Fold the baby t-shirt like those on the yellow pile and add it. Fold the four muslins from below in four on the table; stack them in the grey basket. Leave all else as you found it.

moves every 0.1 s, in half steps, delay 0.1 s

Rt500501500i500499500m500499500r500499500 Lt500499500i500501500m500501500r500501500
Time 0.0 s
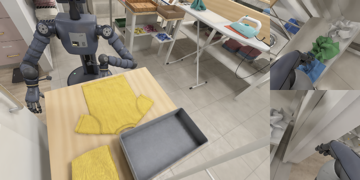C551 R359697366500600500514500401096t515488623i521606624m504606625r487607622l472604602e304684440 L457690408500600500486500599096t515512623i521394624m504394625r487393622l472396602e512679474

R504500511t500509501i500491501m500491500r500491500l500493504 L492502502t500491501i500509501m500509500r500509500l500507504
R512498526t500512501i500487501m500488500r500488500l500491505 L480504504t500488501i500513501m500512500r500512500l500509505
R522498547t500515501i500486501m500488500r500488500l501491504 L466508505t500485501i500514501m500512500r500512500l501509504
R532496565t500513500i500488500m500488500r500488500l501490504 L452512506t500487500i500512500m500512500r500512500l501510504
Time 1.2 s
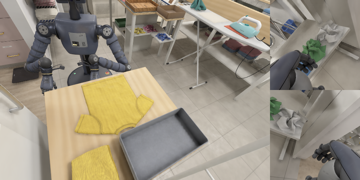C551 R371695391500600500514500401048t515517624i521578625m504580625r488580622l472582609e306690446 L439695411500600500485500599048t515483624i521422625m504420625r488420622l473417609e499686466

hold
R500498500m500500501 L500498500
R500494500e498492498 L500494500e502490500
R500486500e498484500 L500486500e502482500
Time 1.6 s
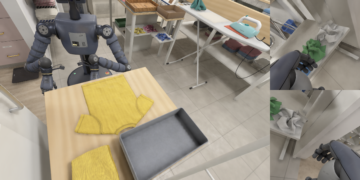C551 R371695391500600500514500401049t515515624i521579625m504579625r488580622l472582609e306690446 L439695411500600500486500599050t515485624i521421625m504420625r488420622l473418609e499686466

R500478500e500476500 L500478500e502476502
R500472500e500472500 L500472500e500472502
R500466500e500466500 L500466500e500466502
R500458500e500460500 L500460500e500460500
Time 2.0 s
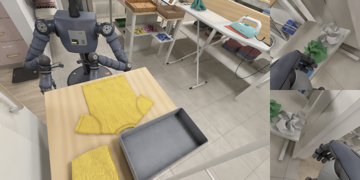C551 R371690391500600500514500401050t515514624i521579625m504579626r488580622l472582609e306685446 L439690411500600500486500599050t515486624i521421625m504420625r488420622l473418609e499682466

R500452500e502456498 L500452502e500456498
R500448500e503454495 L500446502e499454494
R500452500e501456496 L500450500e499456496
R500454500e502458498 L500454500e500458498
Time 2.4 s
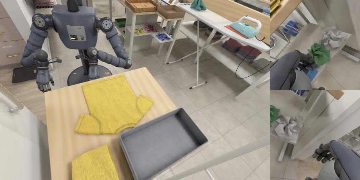C551 R371681391500600500514500401050t515514624i521579625m504579626r488580622l472582609e306676445 L439681411500600500486500599050t515486624i521421625m504420625r488420622l473418609e499672465

R500458500e500458500 L500458500e500458500
R500458500e500458500 L500458500e500458500
R500460500e500458500 L500460500e500458500
R500458500e500458500 L500458500e500458500
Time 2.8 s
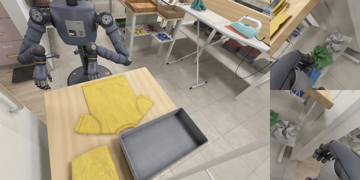C551 R371670391500600500514500401050t515514624i521579625m504579626r488580622l472582609e306667445 L439670411500600500486500599050t515486624i521421625m504420625r488420622l473418609e499663465

R500458500e500458500 L500460500e500458502
R500458500e500458500 L500458500e500458500
R500460500e500458500 L500460500e500460500
R500460500e500460500 L500460500e500460500
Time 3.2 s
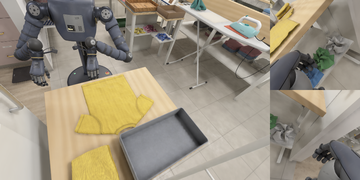C551 R371661391500600500514500401050t515514624i521579625m504579626r488580622l472582609e306657445 L439661411500600500486500599050t515486624i521421625m504420625r488420622l473418609e499654465

R500460500e500460502 L500462500e500460502
R500458500e500458500 L500456500e500458500
R500458500e500458500 L500456500e500458500
R500460500e500458500 L500458500e500458500
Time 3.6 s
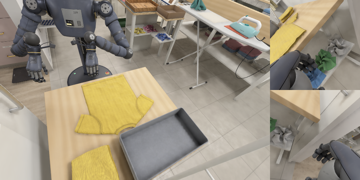C551 R371652391500600500514500401050t515514624i521579625m504579626r488580622l472582609e306649445 L439652411500600500486500599050t515486624i521421625m504420625r488420622l473418609e499645465

R500456500e500458500 L500458500e500458500
R500456502e500458500 L500458500e500458500
R500458502e500458500 L500460500e500458502
R500458500e500458500 L500458500e500458500
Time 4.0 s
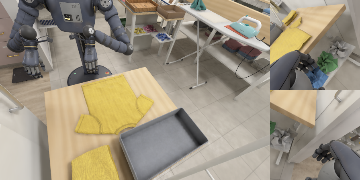C551 R371643391500600500514500401050t515514624i521579625m504579626r488580622l472582609e306639445 L439643411500600500486500599050t515486624i521421625m504420625r488420622l473418609e499636465

R500458500e500458500 L500458500e500458500
R500458500e500458500 L500456500e500458500
R500460500e500458502 L500458500e500458502
R500458500e500456500 L500458502e500456502
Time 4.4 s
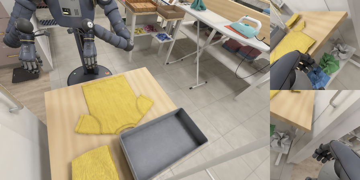C551 R371634391500600500514500401050t515514624i521579625m504579626r488580622l472582609e306630445 L439634411500600500486500599050t515486624i521421625m504420625r488420622l473418609e499627465

R500458500e500456500 L500458502e500458500
R500458500e500458500 L500458500e500458500
R500456500e500458500 L500456500e500458498
R500456500e500458500 L500458500e500458500
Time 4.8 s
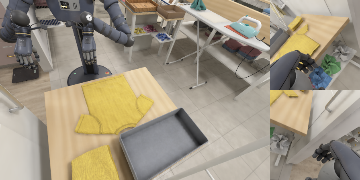C551 R371625391500600500514500401050t515514624i521579625m504579626r488580622l472582609e306621445 L439625411500600500486500599050t515486624i521421625m504420625r488420622l473418609e499618465

R500456500e500458500 L500458500e500458500
R500458500e500458500 L500458500e500458500
R500458500e500458500 L500458500e500458500
R500460500e500458500 L500458500e500458500
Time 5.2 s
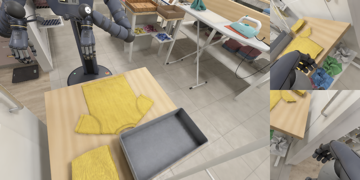C551 R371616391500600500514500401050t515514624i521579625m504579626r488580622l472582609e306612445 L439616411500600500486500599050t515486624i521421625m504420625r488420622l473418609e499609465

R500460500e498458502 L500460500e500458500
R500462500e498458502 L500462500e500458502
R500464500e499460504 L500464500e501460504
R500470502e497464507 L500470500e503462505
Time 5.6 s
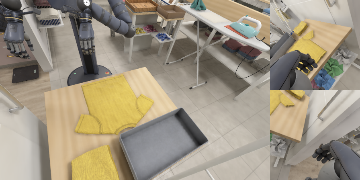C551 R371607390500600500514500401050t515514624i521579625m504579626r488580622l472582609e306603445 L439607411500600500486500599050t515486624i521421625m504420625r488420622l473418609e499600465

R500478502e497472505 L500478500e503472505
R500486500e498484502 L500486500e500484502
R500492500 L500492500
hold
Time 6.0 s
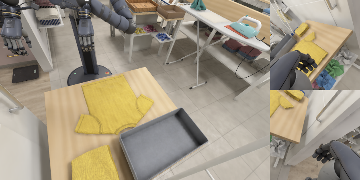C551 R371603391500600500514500401050t515514624i521579625m504579626r488580622l472582609e306597446 L439603411500600500486500599050t515486624i521421625m504420625r488420622l473418609e499594466

hold
hold
B500500501
B500500507
B500500518
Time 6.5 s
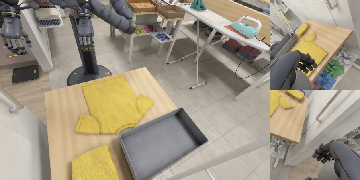C551 R371603391500600500514500401050t515514624i521579625m504579626r488580622l472582609e306597446 L439603411500600500485500599050t515486624i521421625m504420625r488420622l473418609e499594466

B500500531
L502500502 B500500542
B500500552
R502498500 L502500502 B500500560
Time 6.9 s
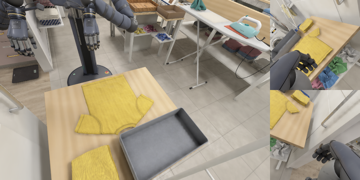C551 R381603389500600500522500403050t515514624i521579625m504579626r488580622l472582609e312597439 L447603414500600500478500597050t515486624i521421625m504420625r488420622l473418609e503594474

R502498500 L502498502 B500500568
B500500573
R502500502 B500500577
L500500502 B500500579
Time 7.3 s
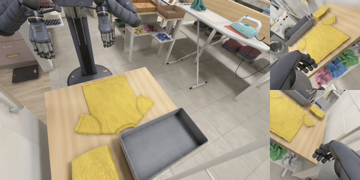C551 R406603388500600500541500409050t515514624i521579625m504579626r488580622l472582609e328597424 L465603426500600500459500591050t515486624i521421625m504420625r488420622l473418609e508594496

B500500579
B500500577
B500500573
B500500567
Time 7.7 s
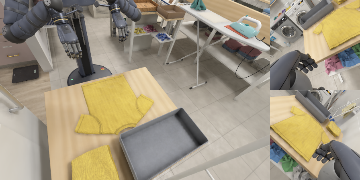C551 R431603393500600500559500419050t515514624i521579625m504579626r488580622l472582609e351597410 L482603443500600500441500581050t515486624i521421625m504420625r488420622l473418609e509594523

B500500559
B500500550
B500500541
R498500498 B500500530
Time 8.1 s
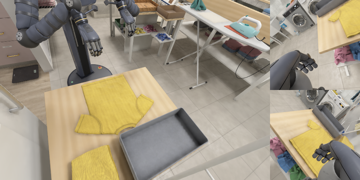C551 R456603403500600500574500433050t515514624i521579625m504579626r488580622l472582609e370597404 L495603462500600500426500567050t515486624i521421625m504420625r488420622l473418609e505594543

L500500498 B500500517
R496500499 L497500496 B501500504
L497498496 B508500493
B520500481
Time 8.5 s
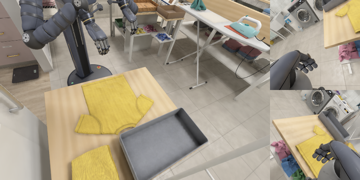C551 R462603407500600500578500438050t515514624i521579625m504579626r488580622l472582609e377597402 L497603468500600500422500562050t515486624i521421625m504420625r488420622l473418609e504594550

R503502495 B533499469
L507504493 B544498459
R504504491 L504504491 B553498452
B559497447
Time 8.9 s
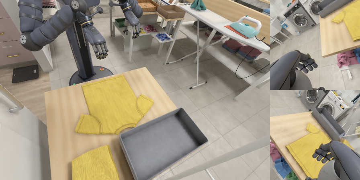C551 R462602397500600500574500433050t515514624i521579625m504579626r488580622l472582609e377597396 L501602455500600499426501567050t515486624i521421625m504420625r488420622l473418609e516594532

R498500498 B563497442
B565496441
B564497442
B561497445
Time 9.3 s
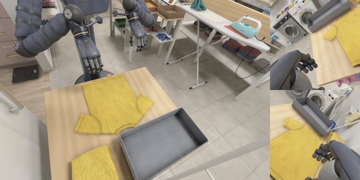C551 R460603366500600500560500420050t515514624i521579625m504579626r488580622l472582609e377597383 L510603416500600500440500580050t515486624i521421625m504420625r488420622l473418609e537594493

B554497451
B546498458
B535499469
B523499480
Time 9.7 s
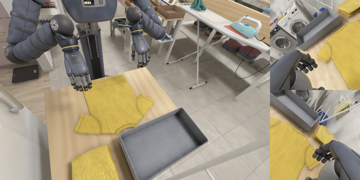C551 R455603343500600500549500413050t515514624i521579625m504579626r488580622l472582609e375597371 L512603386500600500451500587050t515486624i521421625m504420625r488420622l473418609e549594456

R501496506 B511499490
L500496508
hold
hold
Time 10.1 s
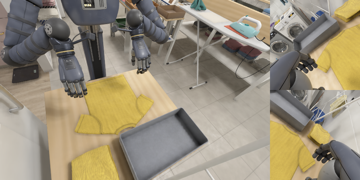C551 R453603335500600500544500410050t515514624i521579625m504579626r488580622l472582609e374597368 L511603375500600500456500590050t515486624i521421625m504420625r488420622l473418609e552594446

hold
hold
hold
hold
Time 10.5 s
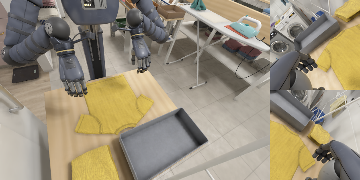C551 R453603335500600500544500410050t515514624i521579625m504579626r488580622l472582609e374597368 L512603375500600500456500590050t515486624i521421625m504420625r488420622l473418609e552594446

R505500515500494500500t500503500i500498500m500497499r500497500l500497500 L507500494500504500500t500498500i500502500m500502500r500503500l500503500 B500500500
R512500530500486500500t500505500i500495500m500494499r500495500l500495500 L515500485500510500500t500496500m500501500r500504500l500504500
R520502547500478500500m500495500r500495500l500495500 L523500475500516500500t501483498i500508500m500504500
R526502558500472500500t500504500i500496500m500496500r500496500l500496500 L529502472500520500500t500496500i500502500m500501500
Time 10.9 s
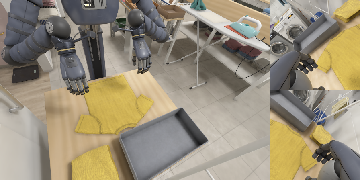C551 R454603338500600500548500412045t515517624i521577625m504576625r488577622l472579609e375597368 L513603374500600500459500591048t515484624i521422625m504421625r488423622l472421609e553593447

R529504561500470500500i500499500m500500501 L528504470500522500500t501486497i500508499m500505499
R529504559500468500500t501513498i500494499m500497499 L528504470498522500500t499507501i500498500m500501500
R526506558500468500500t500502500i500499500m500499500r500499500 L527506472498522500500
R526508556500470500500t501510498i500494499m500496499 L527508472500522500500i500496501m500499501
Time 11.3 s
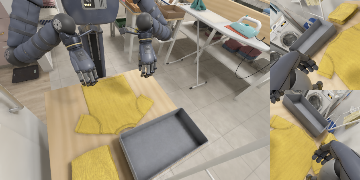C551 R460604351500600500566500425035t515523624i521572625m504573625r488573622l472575609e376599370 L519603368500600500474500596031t516473623i521429625m504425624r488424622l472422609e557589449

R525510554502470500500t499495501i500502501m500501500 L525510474500522500500
R525512552502470500500 L523512475498520500500
R527514550500470500500 L522512477498520500500
R526514548500470500500 L522512477500522500500
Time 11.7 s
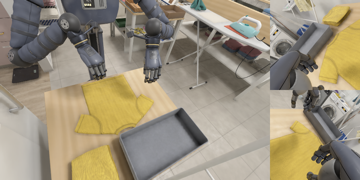C551 R465606363500600500581500442033t515524624i521571625m504572625r488573622l472575609e378600371 L524606362500600500489500599043t515482624i521425625m504424625r488424622l472422609e560587451

R525516544500470500500 L520516479500522500500
R525518542502468500500 L518518480500522500500
R527518541502468498500 L517520482500522500500
R527518539500470498500 L517520482500522500500
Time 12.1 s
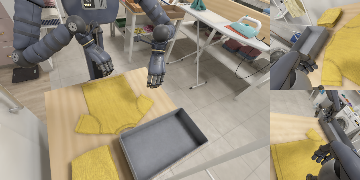C551 R471609373499600500593500462036t515522624i521572625m504573625r488573622l472575609e380602372 L529609357500600500506500600043t515482624i521425625m504424625r488424622l472422609e562585451

R524522538500470500500 L515522485498522500500
R525524534500470500500 L514522487498522500500
R527524533500470500500 L512524487500522500500
R527524531500470500500 L510526488500522500500
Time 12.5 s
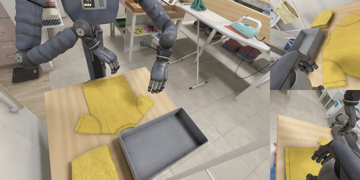C551 R477614381500600500599500484036t515522624i521572625m504573625r488573622l472575609e383602372 L532614354500600500522500597043t515482624i521425625m504424625r488424622l472422609e562584451

R526526529502470500500 L508528490500522500500
R526528527502470500500 L509528492500520500500
R526530525500468500500 L509530492500520500500
R525532521500470498500 L507532493500522500500
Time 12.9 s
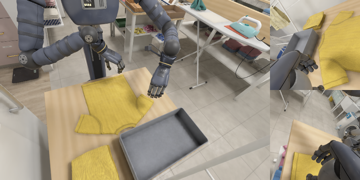C551 R482620387500600500600500507036t515522624i521572625m504573625r488573622l472575609e387603371 L534620351500600500538500593043t515482624i521425625m504424625r488424622l472422609e562584450

R526534519500470498500 L505532495500522500500
R526536519500470500500 L504534497500522500500
R528540517500470500500 L502540498500522500500
R528544515502474500500 L500546500500520500500
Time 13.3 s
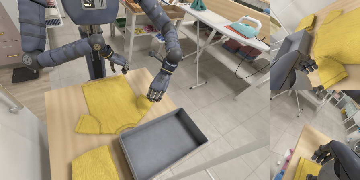C551 R487626391500600499596500527036t515522624i521572625m504573625r488573622l472575609e391603371 L535626350500600500551500586043t515482624i521425625m504424625r488424622l472422609e561585447

R520546510502480500500 L500548500500514500500
R512540508500488500500 L498542500500508500500
R505524505500494498500 L498524500500504500500
R500508502
